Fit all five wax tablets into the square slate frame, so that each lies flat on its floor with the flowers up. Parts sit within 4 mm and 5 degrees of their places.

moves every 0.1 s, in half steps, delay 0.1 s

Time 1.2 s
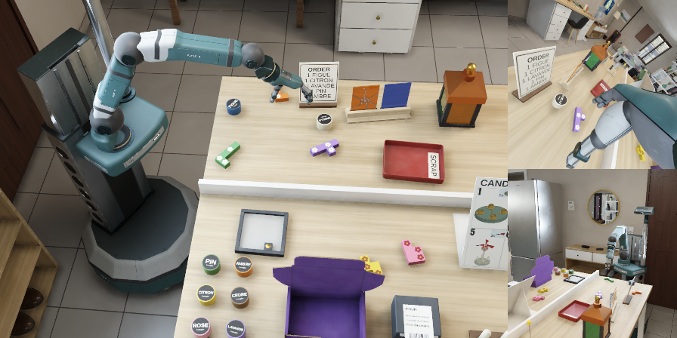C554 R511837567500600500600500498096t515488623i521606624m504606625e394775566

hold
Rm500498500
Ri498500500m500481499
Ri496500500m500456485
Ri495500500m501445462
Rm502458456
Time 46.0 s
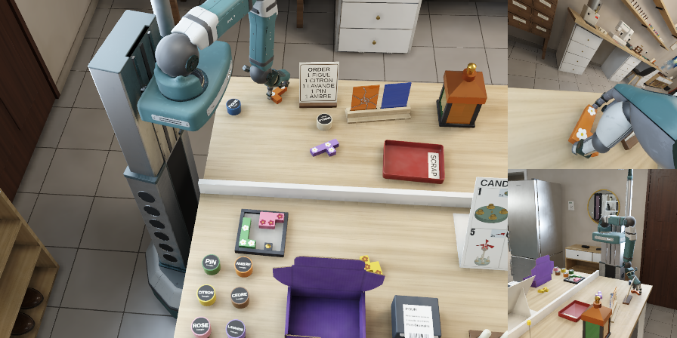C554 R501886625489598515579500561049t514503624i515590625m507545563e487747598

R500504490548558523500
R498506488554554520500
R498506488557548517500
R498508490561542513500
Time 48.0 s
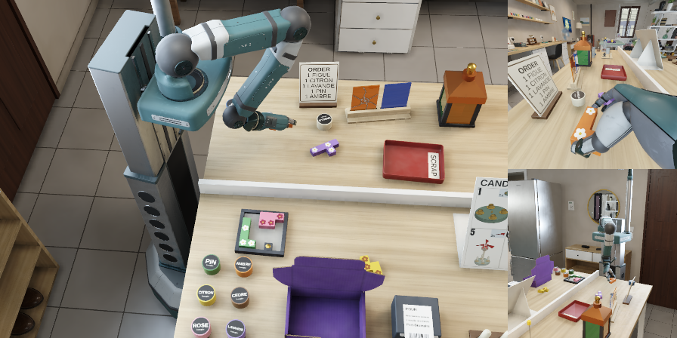C554 R504867565523577560593500463050t516503624i515590625m507545563e515759559

R497482377500548500500
R495484377500550498500
R489486378500550498500t499512500
R488490380500552500500
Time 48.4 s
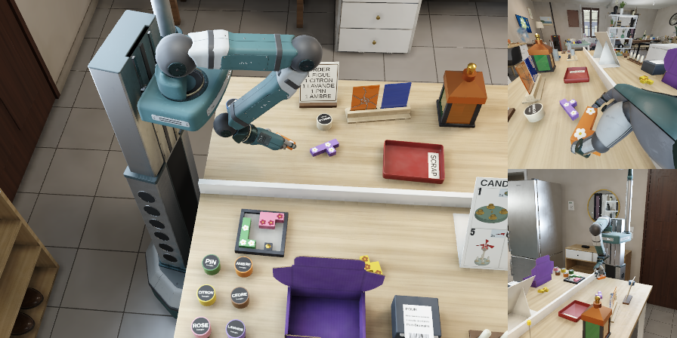C554 R503863540542576549575500434050t516503624i515590625m507545563e519762530

R482492381500552500500
R476494382498552500500
R468498386498552500500
R460504387500552500500
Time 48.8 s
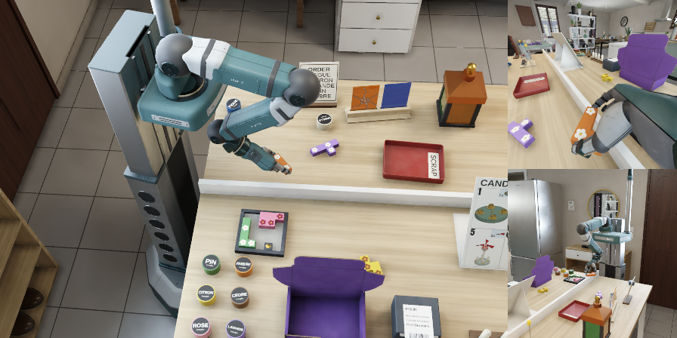C554 R500862518555577533551500414050t515503624i515590626m507545563e516762508

R453510392500552500500
R447516395498552500500
R438526402498550500500
R434534411498548500500
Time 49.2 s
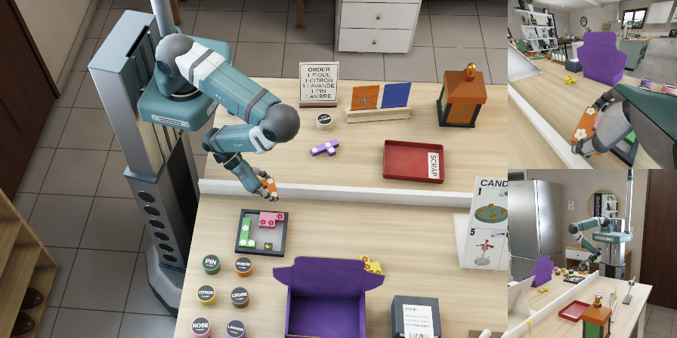C554 R491865496564577510516500401050t515503624i515590626m507545563e502764480

R436542429500542500500
R447546447500532500500
R463544469500520500500
R479536485500512502500t501513500
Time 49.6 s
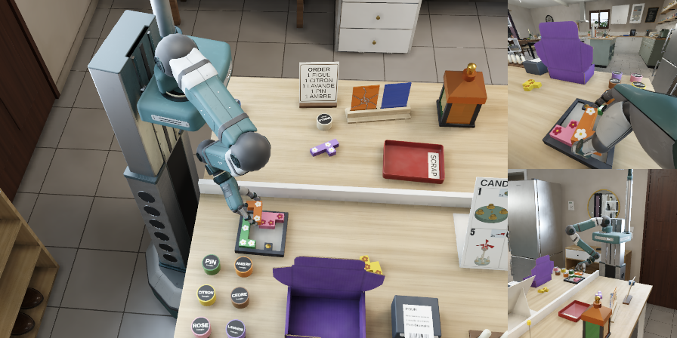C554 R479874482564576492488500401050t515503624i515590626m507545563e480773463

R491522493
hold
R498500500
hold
hold
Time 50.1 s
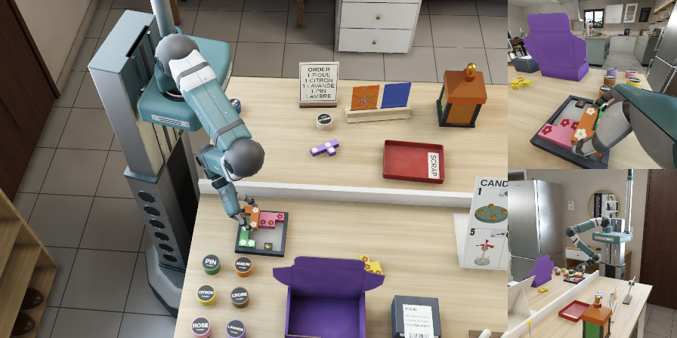C554 R477877481563577491486500401050t515503624i515590625m507545563e478775462

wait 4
R500502500498500498500
R500506502
R500510502498500498500
R500512502
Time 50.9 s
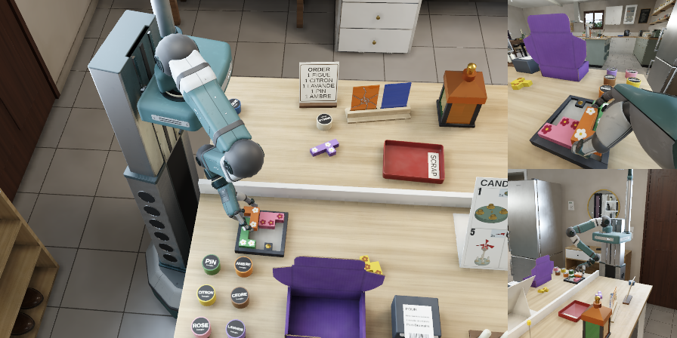C554 R477878481564576490486499401050t515503624i515590625m507545563e478777463

R502512500
R500512500
R500512498
R500510498
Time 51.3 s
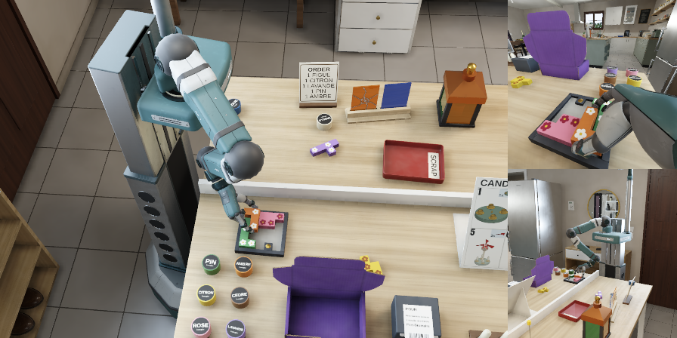C554 R477881481564576490486499401050t515503624i515590625m507545563e478779463

R502510498
R500510498
R498510500500502498500
R498506502t502512500
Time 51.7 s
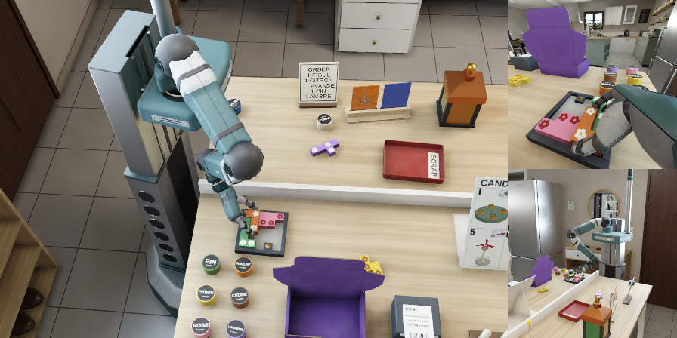C554 R478883480564576490486499401050t515503624i515590626m507545563e478780463

R498502502
hold
hold
Rt500511500i500489500
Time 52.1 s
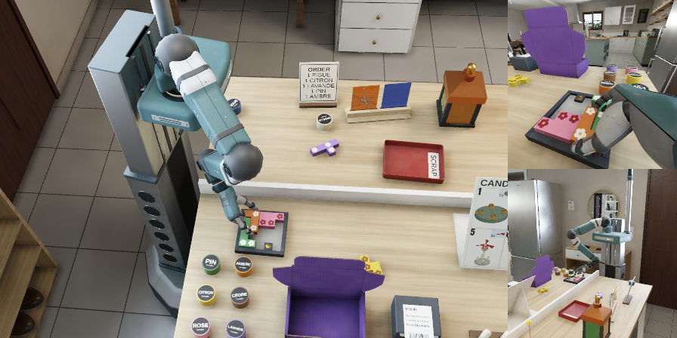C554 R477883481565575489485499401050t516503624i515590625m507545563e477782464

Rt500504500i500495500
R500498500t500499500i500501500
Rt500497500i500503500
R500494500t500496500i500505500
R500490500t500495500i500505500m500499504
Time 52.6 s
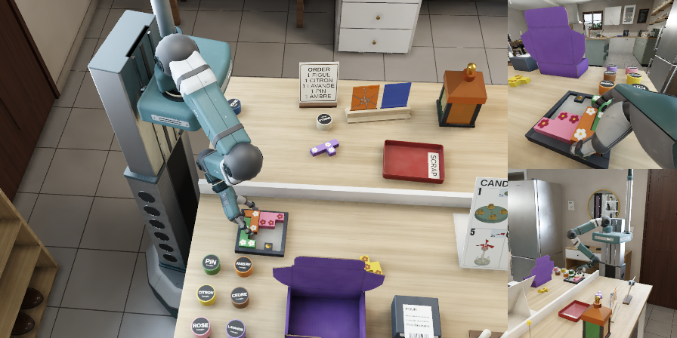C554 R477883481565575489485499401053t516501624i515593625m507545563e477781464

R500482500i500503500m500500506
R500476500t499499500m500500506
R500482502m500500506
R500492500m500499505
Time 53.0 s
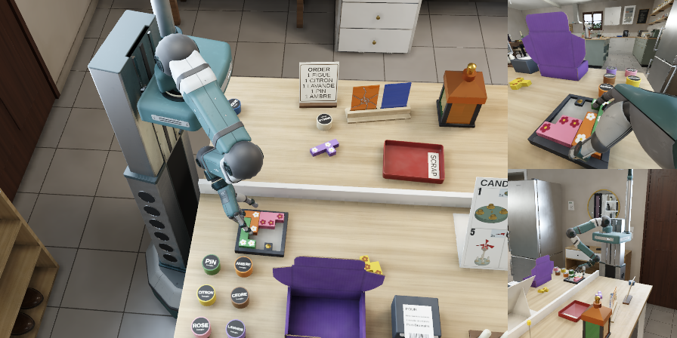C554 R477879481565575489485499401059t515497624i515597625m507544570e478778463

Rm500499504
R500500500
R500496502500498500500t500507500i500494500
R505474505497492505500t500513500i500488500m500500501
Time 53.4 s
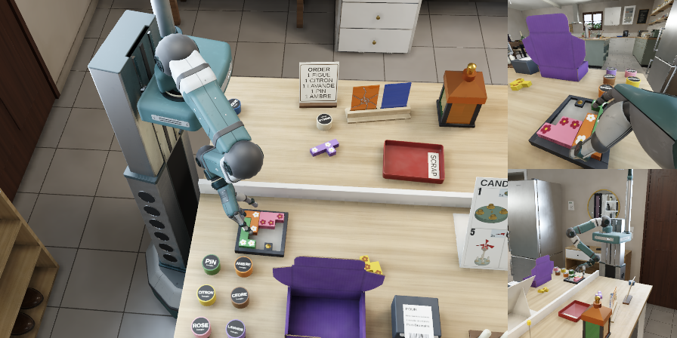C554 R477879481565575489485499401058t515497624i515597625m507543574e478778463

R514452512491482509500t500513500i500488500
R530440526484468513500t500512500i500488500
R543442542480456515500t500501500i500499500
R555454552476448516500t500504500i500495500m500500499
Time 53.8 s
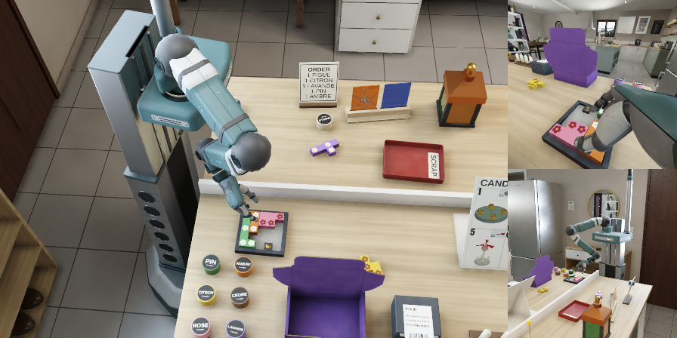C554 R481869485561579494502491400036t515512624i515582625m507543574e483772464

R559468558474444514500i500495500m499500500
R562480561473442510500i500495500
R562488563473442510500t500504500i500496500
R565496567471442509500t500499500i500499500
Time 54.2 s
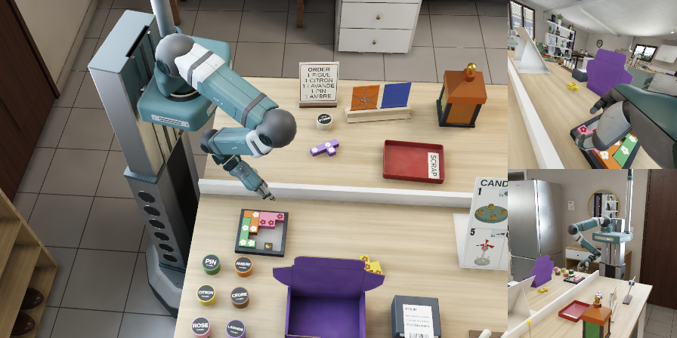C554 R493863497553585501541475412031t515514624i515578625m506543574e499767478

R565500569471442509500t500505499i500494499m501500499
R568504571473444508500t500502500i500499500m501500500
R570506572475446510500t500505500i500495500
R572508574478448514500t500500501i500502500
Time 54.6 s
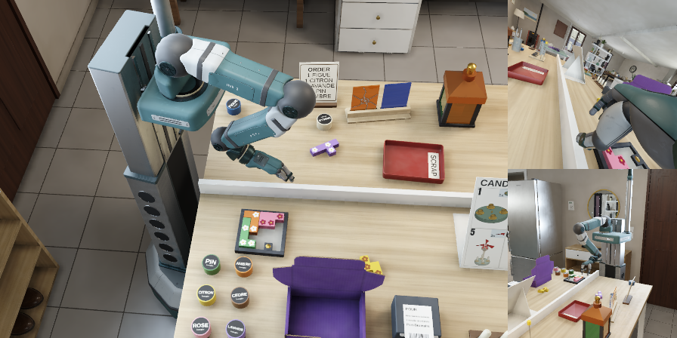C554 R508864512545589504576464447026t515518624i515574625m507543574e515761503

R572512576478448516500
R575514578479450519500t500499500
R575516578477452524500
R575520578478452526500
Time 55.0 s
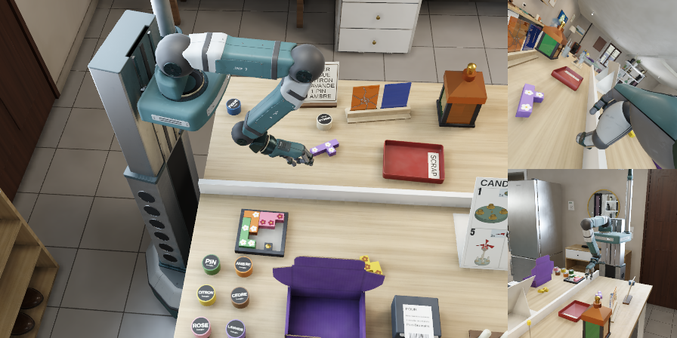C554 R522867527531595503594470484027t515518624i515576625m507543574e520748523

R571522578476452526500
R571526578476454526500
R570530576475454524500
R563532569477458520500
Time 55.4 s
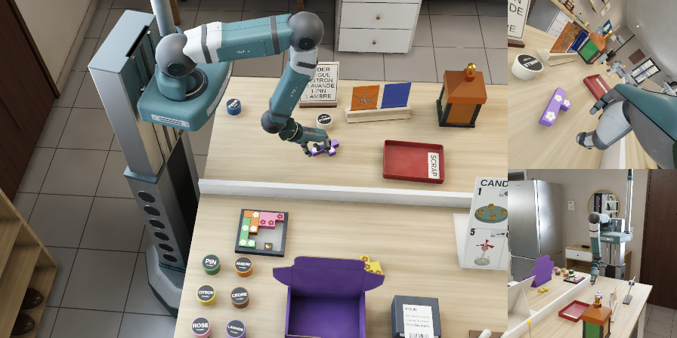C554 R537873542514599492597487520027t515518624i515576625m507543574e519738538

R552532563480464517500
R538532547486474512500
R525532533491482507500
R513520516494490503500
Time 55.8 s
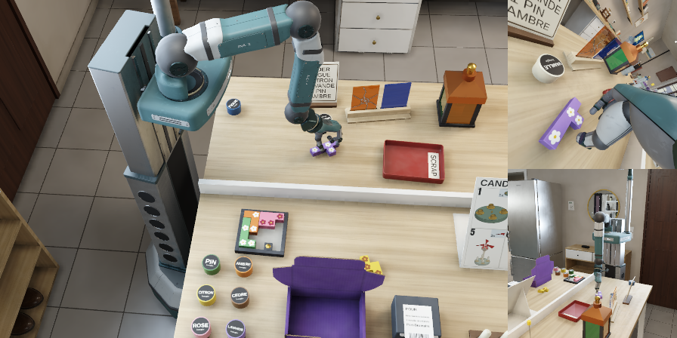C554 R545880552508598483592500540027t515518624i515576625m507543574e518739546

R503508508
hold
hold
hold
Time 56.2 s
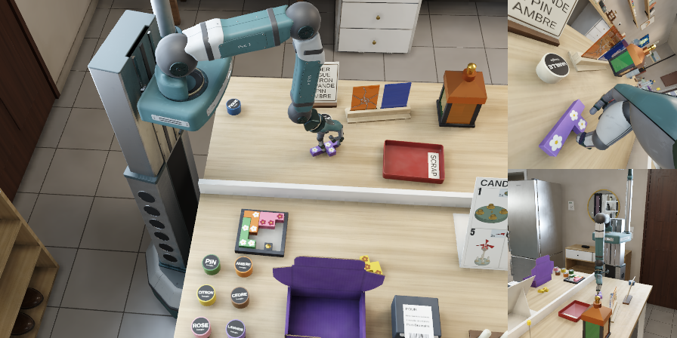C554 R546881553508598482591500542027t515518624i515576625m507543574e518740547

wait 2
R502510500t500505500i500496500
R504520499
R502526500t500505500i500496500
R500522500t500504500i500496500
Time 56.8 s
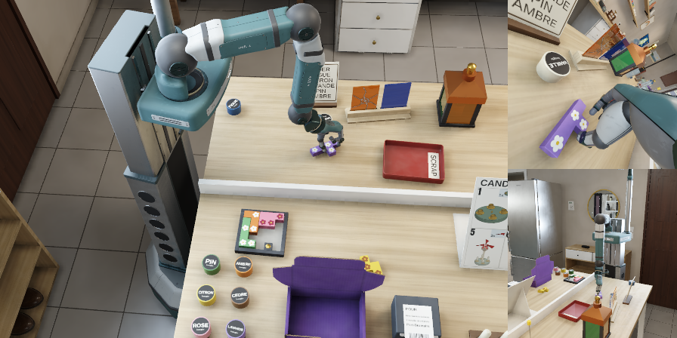C554 R546883553508598482591500542022t515521624i515573625m507543574e518742547

R498514500t500504500i500496500
R500504500t500504500i500496500
Rt500504500i500496500
Rt500504500i500496500
